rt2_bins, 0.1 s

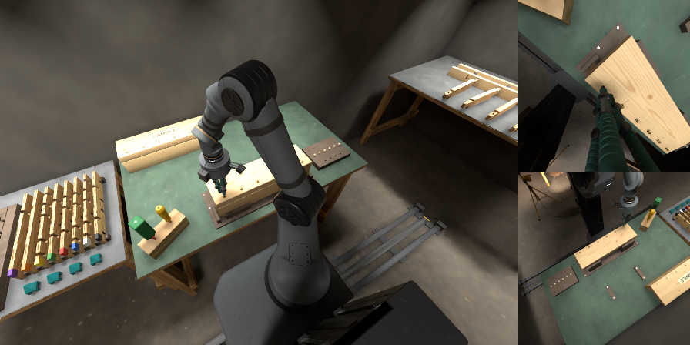R 470 43 187, -1 0 -100, 100 0 -1, 7. Base. Camera 6 132 866, 55 -30 -78, -48 -88 0

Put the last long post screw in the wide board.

0 128 128 126 128 128 128 255 128 128 128
